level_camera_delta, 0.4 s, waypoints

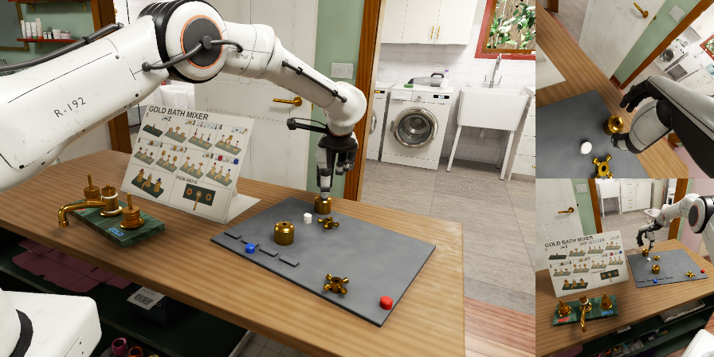R 169 380 915, 0 100 0, 16 0 99, 65, tips 21 23 176, 34 110 178, 9 110 178, -14 57 94, -30 55 84. Base. Camera 464, 1 36 93, 100 -2 0

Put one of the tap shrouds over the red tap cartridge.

R501523499500499500486t500508500i500494500m500492500r500500500l500501499 B500500500
